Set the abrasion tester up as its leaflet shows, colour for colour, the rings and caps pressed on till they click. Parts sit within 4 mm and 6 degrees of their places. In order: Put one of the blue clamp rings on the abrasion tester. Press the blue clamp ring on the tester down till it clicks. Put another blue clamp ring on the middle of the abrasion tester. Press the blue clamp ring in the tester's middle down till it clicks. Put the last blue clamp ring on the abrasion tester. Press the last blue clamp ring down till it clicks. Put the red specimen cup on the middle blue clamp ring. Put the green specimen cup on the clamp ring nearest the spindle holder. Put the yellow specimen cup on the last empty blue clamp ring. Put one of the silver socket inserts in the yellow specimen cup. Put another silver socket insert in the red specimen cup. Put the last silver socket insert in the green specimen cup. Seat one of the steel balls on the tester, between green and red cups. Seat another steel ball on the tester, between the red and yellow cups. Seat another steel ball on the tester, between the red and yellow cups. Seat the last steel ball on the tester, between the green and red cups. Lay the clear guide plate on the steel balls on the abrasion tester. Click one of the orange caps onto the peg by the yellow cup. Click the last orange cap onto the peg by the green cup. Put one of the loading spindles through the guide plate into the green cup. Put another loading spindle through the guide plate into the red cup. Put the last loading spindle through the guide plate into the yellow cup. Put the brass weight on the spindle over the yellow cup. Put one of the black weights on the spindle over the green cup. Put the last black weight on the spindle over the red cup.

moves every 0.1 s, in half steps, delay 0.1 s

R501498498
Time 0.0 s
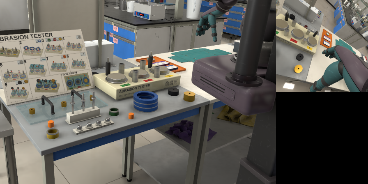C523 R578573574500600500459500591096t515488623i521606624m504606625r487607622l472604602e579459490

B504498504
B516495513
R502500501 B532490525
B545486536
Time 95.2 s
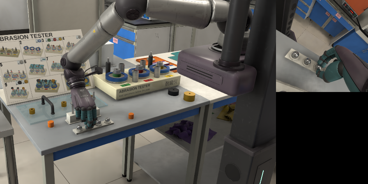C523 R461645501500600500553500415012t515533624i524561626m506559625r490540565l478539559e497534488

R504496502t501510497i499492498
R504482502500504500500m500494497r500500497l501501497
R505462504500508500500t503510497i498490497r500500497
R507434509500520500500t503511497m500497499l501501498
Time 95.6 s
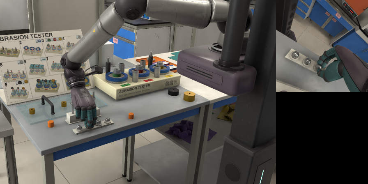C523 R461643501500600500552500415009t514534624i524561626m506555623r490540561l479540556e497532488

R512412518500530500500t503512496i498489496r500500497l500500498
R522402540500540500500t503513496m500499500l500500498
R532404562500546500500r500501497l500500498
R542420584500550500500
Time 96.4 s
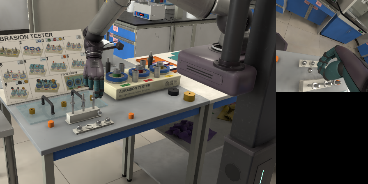C523 R470622520500600500512500401000t516543621i522553623m506554623r490541557l478541551e501512494

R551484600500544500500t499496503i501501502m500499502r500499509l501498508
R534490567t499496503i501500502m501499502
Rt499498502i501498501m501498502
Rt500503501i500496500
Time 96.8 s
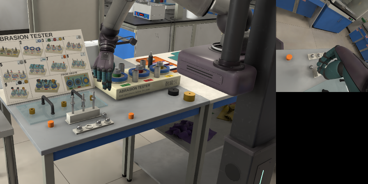C523 R477620535500600500490500401000t515540624i524554626m506552625r490540565l479539559e502509504

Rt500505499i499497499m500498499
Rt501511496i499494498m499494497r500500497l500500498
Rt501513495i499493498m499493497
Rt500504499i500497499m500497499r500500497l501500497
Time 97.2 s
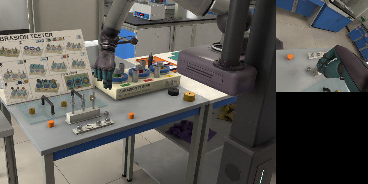C523 R477620535500600500489500401000t515543624i524551625m506551625r490540564l479539558e502508505

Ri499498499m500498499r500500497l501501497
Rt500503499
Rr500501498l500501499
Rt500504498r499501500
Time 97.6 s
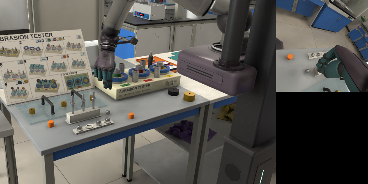C523 R477620535500600500489500401000t515542624i524551625m506550625r490541560l479540555e502508505

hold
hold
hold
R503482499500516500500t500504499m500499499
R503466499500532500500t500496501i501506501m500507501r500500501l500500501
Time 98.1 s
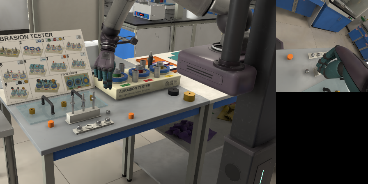C523 R477620535500600500489500401000t515542624i523551625m506550625r490541561l479540555e502509505

R503452499500546500500t500484501i502518502m501518501r500499503l501499503
R503446499500550500500t500478501i501519501m501522501r501498504l501498503
R503446499500552500500i499516499m500517499l500499503
R503444499499552502500t500490499i499509498m499508499r500500502
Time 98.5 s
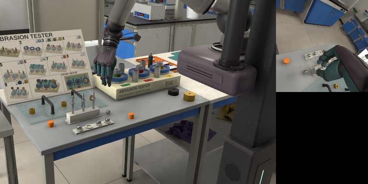C523 R477613535500600500467500405028t515525625i525568627m507569626r490540564l479539558e506500503

R504446500499554502500i499505499
R504444500500554500500
R503444499500554500500
R503448497500552500500e539452465
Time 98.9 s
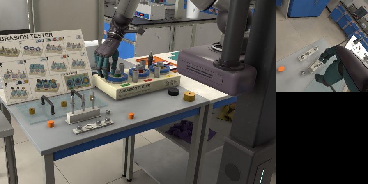C523 R477606535500600500445499417040t515519624i524574625m506574625r490540566l479539559e510494501

R503466497500552500500
R505488498500552500500
R505514498500554500500
R504532500500554500500
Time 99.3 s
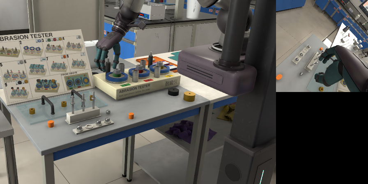C523 R477600534500600500424500435040t515519624i523574625m506574625r490540566l479539559e516487496

R503544497500554500500
R503550497502552501500
R505552498502552501500e485524474
R504552500502554501500e484528471
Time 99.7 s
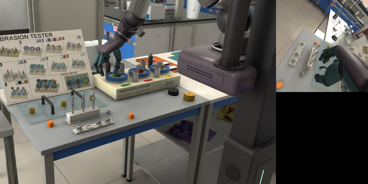C523 R477607534500600500407500463040t515519624i523574625m506574625r490540566l479539559e515489493

R504552500500554500500e483532469
R504552500500554500500
R504552500500552500500
R504552500502552501500
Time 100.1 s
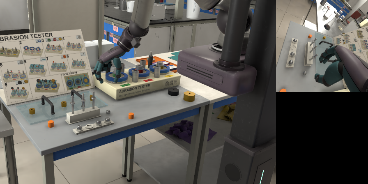C523 R477614534500600500401500487040t515519624i523574625m506574625r490540566l479539559e513493490

R504552500502552501500
R504552500502554501500e484546452
R504552500500554500500e485550450
R504552500500554500500
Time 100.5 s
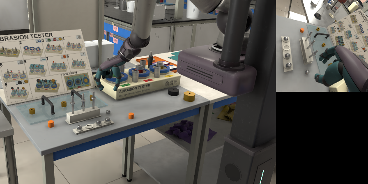C523 R477623534500600500402500519040t515519624i523574625m506574625r490540566l479539559e509500483

R504552500500554500500
R503552499502554501500
R503552499502552501500
R503548499502550501500
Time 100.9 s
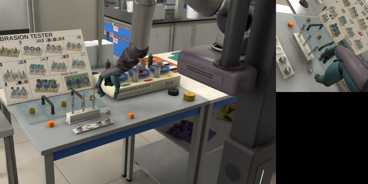C523 R477631534500600500410500543040t515519624i523574625m506574625r490540566l479539559e508506477

R503536499500536500500
hold
hold
hold
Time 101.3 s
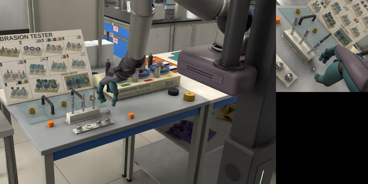C523 R477637534500600500421500562040t515519624i523574625m506574625r490540566l479539559e507513472

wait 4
R502498501
hold
hold
R499498508504488500500
R496500514510474498500e494520499
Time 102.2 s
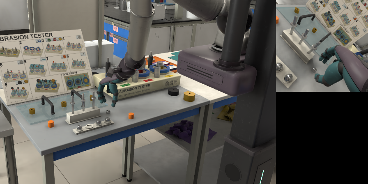C523 R477637534500600500422500562040t515519624i523574625m506574625r490540566l479539559e507513471

R494500519512462497500e490528498
R494500519514456497500e489530500
R496500520514454497500e488530503
R496500520514454497500e488530503
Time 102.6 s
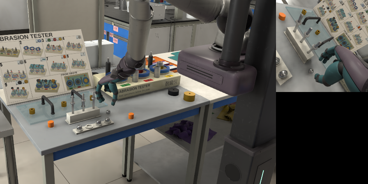C523 R475637537501600506411498546040t515519624i523574625m506574625r490540566l479539559e506516471

R495498522514454497500
R493498521514454497500
R493498521513454499500
R496500520513454499500
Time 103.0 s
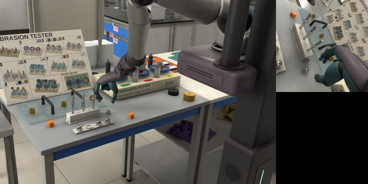C523 R474637541500599515402497520040t515519624i523574625m506574625r490540566l479539559e504522473

R496500520513454499500e487536510
R495500522514454497500e488534508
R493500521514454497500e488536512
R495500522514454497500e488534512
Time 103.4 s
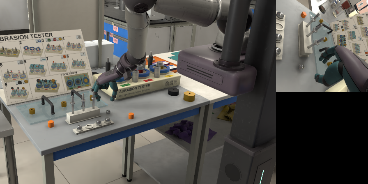C523 R473638545496597522400497495040t515519624i523574625m506574625r490540566l479539559e502527475

R495500522514454497500e488536517
R496500520512458497500e490534513
R498498514510468498500e493524512
hold
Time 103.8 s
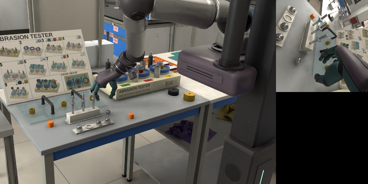C523 R471638548492596528404500472040t515519624i523574625m506574625r490540566l479539559e500532477

R501498503
hold
hold
R505498493495514502500
R508498486490528502500
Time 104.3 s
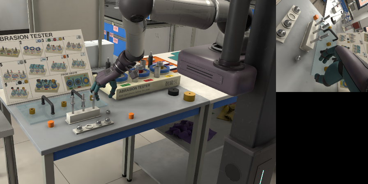C523 R471638548491595528405501469040t515519624i523574625m506574625r490540566l479539559e500532478

R511498479486540503500
R513498475484546502500
R514498473483548504500e513466480
R513498475483548504500e514468478
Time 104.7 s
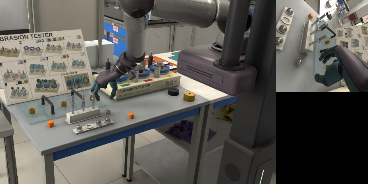C523 R473638545495597523401498489040t515519624i523574625m506574625r490540566l479539559e501527476

R513498475483548504500
R513498475484548502500
R513498475484546502500
R513498475484546502500
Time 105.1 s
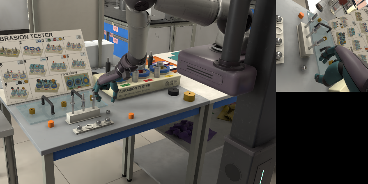C523 R474638541499599515401496515040t515519624i523574625m506574625r490540566l479539559e503522474

R515498476484546502500
R513498475484548502500
R513498475484548502500e515470491
R512498477484546502500e514474488
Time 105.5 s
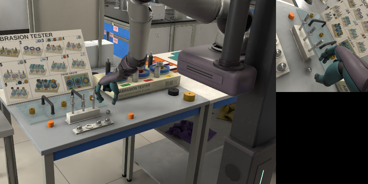C523 R476638537500600506408498539040t515519624i523574625m506574625r490540566l479539559e505516473

R510498482488534502500e510484491
R507498490e507490494
hold
hold
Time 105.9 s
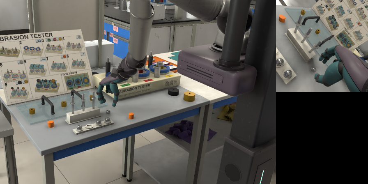C523 R477638534500600500416500554040t515519624i523574625m506574625r490540566l479539559e507514472

hold
hold
R502516501t500505500i500496500m500495500
R504532502
R504546502i500496500m500495500
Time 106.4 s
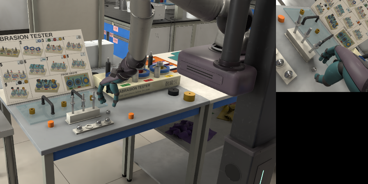C523 R477638534500600500416500555038t515520624i523574625m506573625r490540566l479539559e507514472

R503548499t500504500i500496500m500495500
R503540499i500496500m500495500
R503528499t500503500i500496500m500495500
R502516501t500504500i500496500m500495500
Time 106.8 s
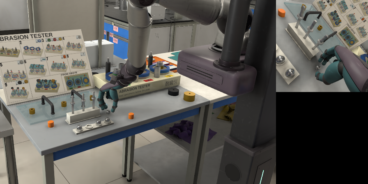C523 R477645534500600500416500555026t515525624i523568625m506566625r490540566l479539559e504522472

R502508501500498500500t500504500i500496500m500495500
Rt500504500i500496500m500495500
Rt500504500i500496500m500495500
R503498499t500504500i500496500m500495500
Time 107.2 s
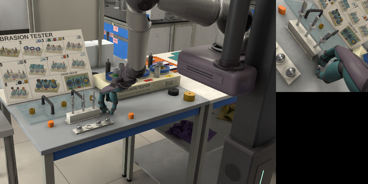C523 R477647534500600500416500554016t515530624i523562625m506559625r490540566l479539559e504524472

Rt500499500i500495500m500500499
Rt500501500i500499500m500499500
Rt500507498i500499499m500497498
Rt501511498i499498499m500495499r500500497l501500498
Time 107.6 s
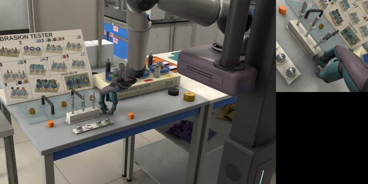C523 R477647534500600500416500554014t515529625i524559626m506558625r490540566l479539559e504524472

Rt501511497i499497499m500495498
R502490501i499495499r500500497l501500497
R504474502500496500500m500494497r500500497l501500497
R508456512500486500500e503462519
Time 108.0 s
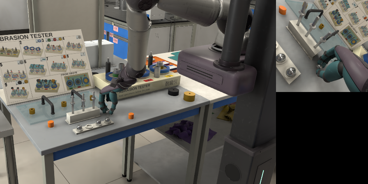C523 R477647534500600500416500554012t516532624i523561626m506558626r490540563l479539557e504524472

R516442529500472500500r500500497l500500498e498454540
R523440549499462502500m499495498r500501497l500500498
R531446565499456502500
R535452576499452502500r500501498l500501498
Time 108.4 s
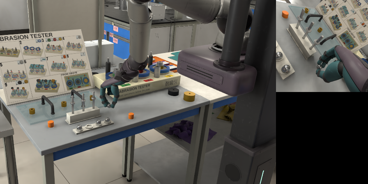C523 R479639539500600500409500542012t516532624i524560626m506557625r490540559l479539554e503517480

R540458580500450500500t500511497i499495498m500494498r500501498e479492600
R541460583500450500500t500512496i499494497m500494497e481498599
R542462584498450499500t500509497i499496498m500495498r499501499l500501499e484504598
R542462584498450499500r499501499
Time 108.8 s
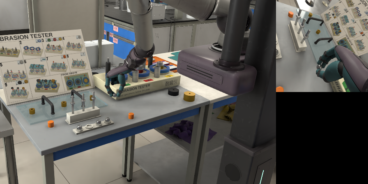C523 R484632551499600501401499517011t516532624i524560625m506556625r490541557l479540552e500516495

R542460584498450499500l500501499
R542460584500450500500t500511497i499495499r500502499l500501499
R542460584500450500500t500512497
R542462584500452500500m499494497e502514590
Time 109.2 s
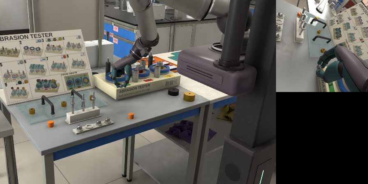C523 R490626564500600500401500490011t516532624i523560625m506557625r490543556l478541551e499516510

R542462584498452499500i499494498e505520589
R542462584498452499500e508522588
R544460584498450499500e512520588
R542460584500450500500t501513496i499493498e517520588
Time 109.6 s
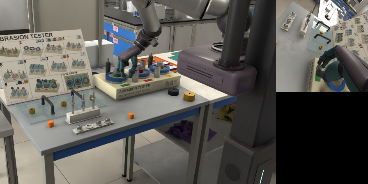C523 R496621577500600500407500464011t515532624i523560625m505556625r490543556l478542551e500519524

R542462584499450502500t501512496i499494498e519520587
R539474576500454500500t501513496
R535496565500458500500t500509497i499495498m501496498
R524516545500468500500t500510497m500495498
